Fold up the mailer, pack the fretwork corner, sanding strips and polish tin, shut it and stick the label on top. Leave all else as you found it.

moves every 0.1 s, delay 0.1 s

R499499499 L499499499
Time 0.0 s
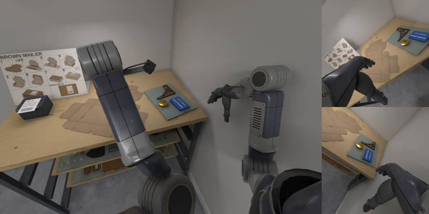C541 R559596358500600500470500595096t515488623i521606624m504606625r487607622l472604602e579613301 L465578343500600500530500405096t515512623i521394624m504394625r487393622l472396602e503579271 E484541

B504502501
B513506504
B525511507
L496502502 B536516511
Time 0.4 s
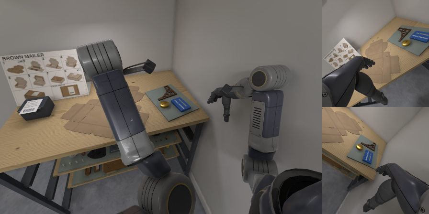C541 R558596358499600500470500595096t515488623i521606624m504606625r487607622l472604602e579613301 L465578343499600500530500405096t515512623i521394624m504394625r487393622l472396602e502579272 E484541

B544521513
B548523515
B549523515
B547522514
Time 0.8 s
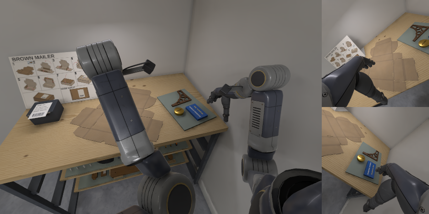C541 R558596358500600500470500595096t515488623i521606624m504606625r487607622l472604602e582612298 L465579343500600499530500405096t515512623i521394624m504394625r487393622l472396602e505579269 E484541

B541520512
B532515510
B522510507
hold
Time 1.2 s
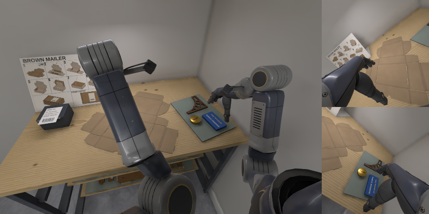C541 R559596357500600499470501595096t515488623i521606624m504606625r487607622l472604602e582612298 L466579342500600499530499405096t515512623i521394624m504394625r487393622l472396602e505579269 E484541

hold
hold
hold
hold
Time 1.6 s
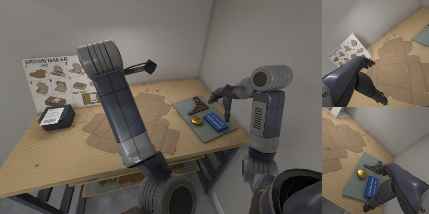C541 R559596358500600500470500595096t515488623i521606624m504606625r487607622l472604602e579613302 L466578343499600500530500405096t515512623i521394624m504394625r487393622l472396602e502579272 E484541

hold
hold
hold
hold
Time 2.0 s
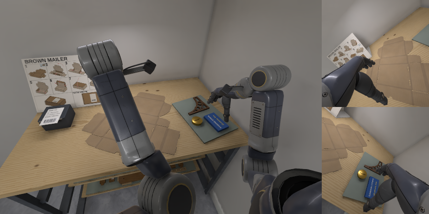C541 R559596358500600500470500595096t515488623i521606624m504606625r487607622l472604602e580612301 L465578343500600500530500405096t515512623i521394624m504394625r487393622l472396602e503579271 E484541

R500499498
R499499499
R499495499e500496500 L499496499e499496501
R499488499e500488500 L499488499e500488501
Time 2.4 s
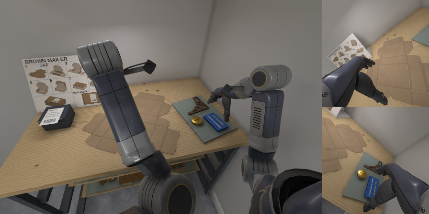C541 R559596358500600500470500595096t515488623i521606624m504606625r487607622l472604602e579613301 L465578343500600500530500405096t515512623i521394624m504394625r487393622l472396602e503579271 E484541

R499480499e500481501 L499480498e500481501
R499474498e500477503 L499475498e499477502
R499474498e500476503 L499474498e499476502
R499477499e500478501 L499477499e499478501
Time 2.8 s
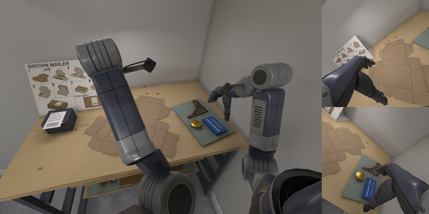C541 R559595358500600500470500595096t515488623i521606624m504606625r487607622l472604602e580613302 L465577343500600500530500405096t515512623i521394624m504394625r487393622l472396602e503579272 E484541

R499479499e500479500 L499479499e499479501
R499479499e500480500 L499480499e500480500
R500481498e500481499 L499481498e500481500
R500486498e499486495 L500487498e500486498
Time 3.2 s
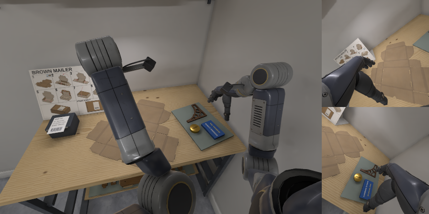C541 R559595358500600500470500595096t515488623i521606624m504606625r487607622l472604602e580612302 L465577343500600500530500405096t515512623i521394624m504394625r487393622l472396602e503579272 E484541

hold
hold
hold
L499498499
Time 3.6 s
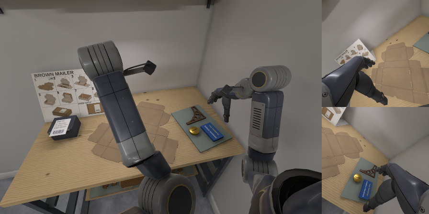C541 R559597358500600500470500595096t515488623i521606624m504606625r487607622l472604602e579613301 L466579343500600500530500405096t515512623i521394624m504394625r487393622l472396602e503579271 E484541

hold
E504503
E522515
E546532
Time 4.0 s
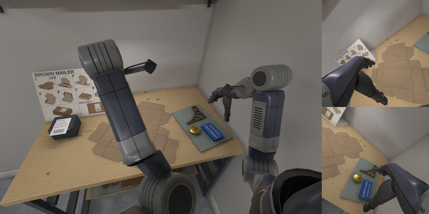C542 R560596357500600500471500596096t515488623i521606624m504606625r487607622l472604602e580612300 L467578343500600500529500404096t515512623i521394624m504394625r487393622l472396602e503579271 E484541

E563543
E559540
hold
hold
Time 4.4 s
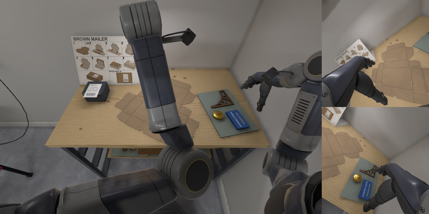C551 R588593342500600500494500600096t515488623i521606624m504606625r487607622l472604602e595609282 L494575350500600500506500400096t515512623i521394624m504394625r487393622l472396602e513576272 E498551

hold
hold
hold
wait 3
L499497503502501500500
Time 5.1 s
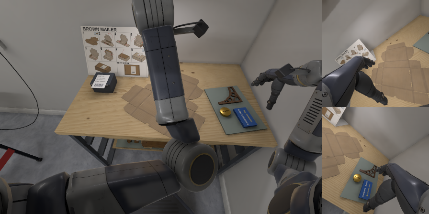C552 R592592339500600500498500600096t515488623i521606624m504606625r487607622l472604602e596609279 L499574351500600500503500400096t515512623i521394624m504394625r487393622l472396602e515575272 E500552

L501493510504503501500e495502510
L503488519507505503500e491505516
L505485527510508505500e487506522
L507484533511510506500e483508526
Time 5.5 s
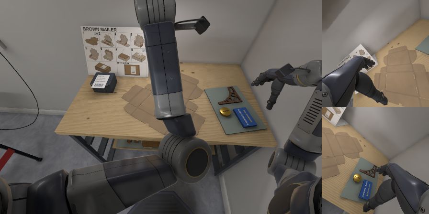C552 R592592339500600500498500600096t515488623i521606624m504606625r487607622l472604602e596609279 L500571357496600508497507400096t515512623i521394624m504394625r487393622l472396602e513576275 E500552

L509485538512512508500e478510530
L510490541512514509500e472511533
L509499542510516510500e466513534
L506511543507516511500e461514534
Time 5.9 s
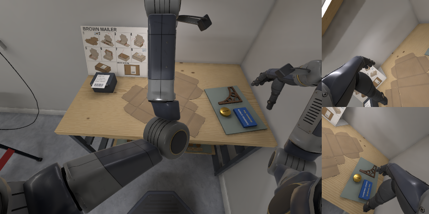C552 R592592339500600500498500600096t515488623i521606624m504606625r487607622l472604602e596609279 L503566376486596525475521405096t515512623i521394624m504394625r487393622l472396602e503580288 E500552

L501526543504515511500e456514533
L494540542500514510500e452514529
L484554538496513509500e449513525
L472565532492510507500e448513520
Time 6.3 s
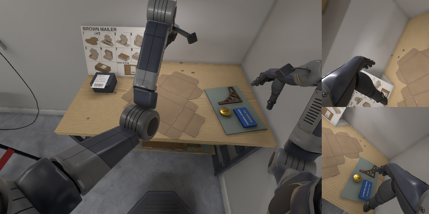C552 R592592339500600500498500600096t515488623i521606624m504606625r487607622l472604602e597608279 L502579395476592531452517414096t515512623i521394624m504394625r487393622l472396602e484585301 E500552

L462572526490506504500e448512515
L454574519489503502500e450511510
L448573512488501500500e454510506
L446568505489498498500e459509503
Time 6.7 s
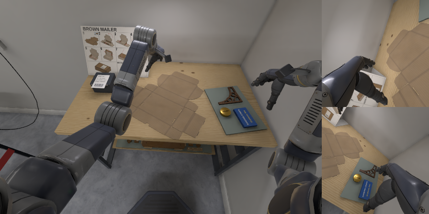C552 R592592339500600500497500600096t515488623i521606624m504606625r487607622l472604602e597609278 L485610404472594518445499417096t515512623i521394624m504394625r487393622l472396602e462590307 E500552

R499499499 L448559499490496498500e464507500
L454548496492496498500e471504499
L463536494494496498500e478503499
L474524495496497498500e486501499
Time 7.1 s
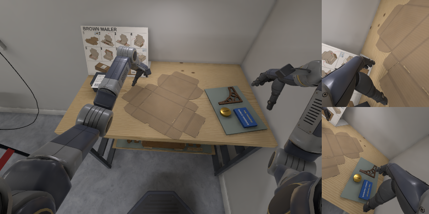C552 R593592339500600500498500600096t515488623i521606624m504606625r487607622l472604602e597609278 L464635404474596503449488415096t515512623i521394624m504394625r487393622l472396602e446594307 E500552

L486513496e492501500
L495503498499500500500
hold
hold
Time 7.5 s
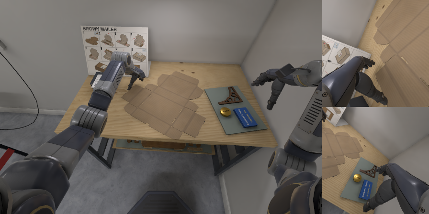C552 R593592339500600500498500600096t515488623i521606624m504606625r487607622l472604602e597609278 L459640402475597499450486414096t515512623i521394624m504394625r487393622l472396602e442595306 E500552

hold
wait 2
L499499497
hold
hold
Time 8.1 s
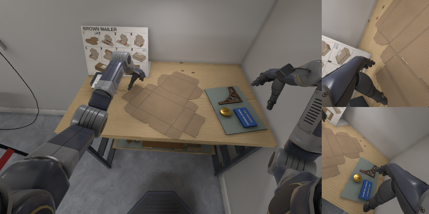C552 R593592339500600500498500600096t515488623i521606624m504606625r487607622l472604602e597609278 L459640402475597499450486414096t515512623i521394624m504394625r487393622l472396602e442595306 E500552

hold
R484514502498505498500e499505493
R468529505496511497500e498510487
R462535506496513496500e490513492
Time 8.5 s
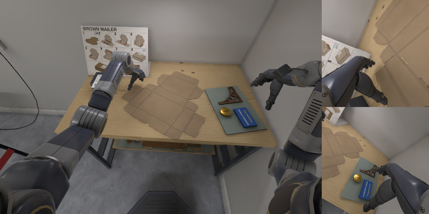C552 R590595339501600498500502600096t515488623i521606624m504606625r487607622l472604602e597609277 L459640402475597499450486414096t515512623i521394624m504394625r487393622l472396602e442595306 E500552

R463535506496513496500e482514499
R463535507496513496500e479514503
R463535508496513496500e479512506
R463535508496513497500e479509507
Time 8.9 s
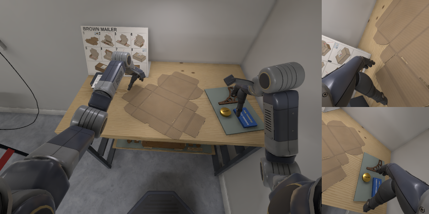C552 R574611342506599491521507598096t515488623i521606624m504606625r487607622l472604602e591615275 L459640402475597499450486414096t515512623i521394624m504394625r487393622l472396602e442595306 E500552

R464535508496512497500
R464535509496512496500
R464535509496513496500
R464535509497513496500
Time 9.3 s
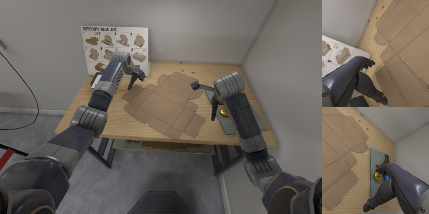C552 R559627346509598483540512591096t515488623i521606624m504606625r487607622l472604602e581619279 L459640402475597499450486414096t515512623i521394624m504394625r487393622l472396602e442595306 E500552

R467533508497512497500
R480520505498507498500
R494506501
L500498498
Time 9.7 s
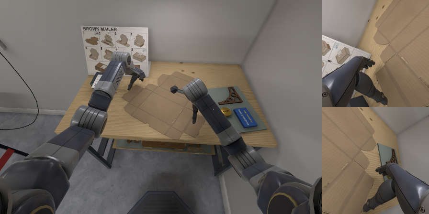C552 R546640349511597477555513583096t515488623i521606624m504606625r487607622l472604602e572619284 L460640402475597499450486414096t515512623i521394624m504394625r487393622l472396602e442595306 E500552

hold
hold
hold
hold
R500499499
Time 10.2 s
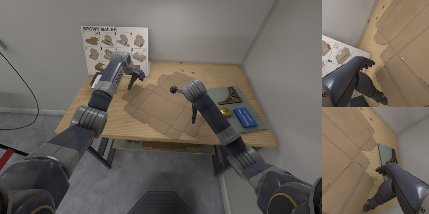C552 R546640349511597477554513583096t515488623i521606624m504606625r487607622l472604602e572619284 L459640402475597499450486414096t515512623i521394624m504394625r487393622l472396602e442595306 E500552

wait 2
R500515501 L500515500501499499500
R500529502 L500529501
R500526500 L500527500
R500515499 L500515499
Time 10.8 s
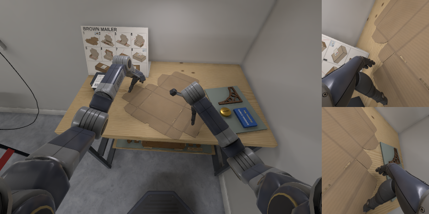C552 R546646349511597477554514583096t515488623i521606624m504606625r487607622l472604602e572621281 L459646403476597499451487414096t515512623i521394624m504394625r487393622l472396602e443596306 E500552

R499511498 L499509497
R499509498 L499508497
L499508497
R500507498
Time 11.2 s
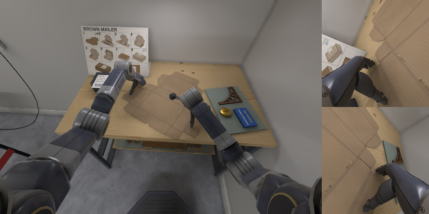C552 R546651350511597479554512583096t515488623i521606624m503607625r487607622l472604602e571622280 L459651403476597501451488414096t515512623i521394624m504394625r487393622l472396602e444597306 E500552

hold
hold
R497503494m501499501 L496503493m501500501
R495501490 L493501488497499501500
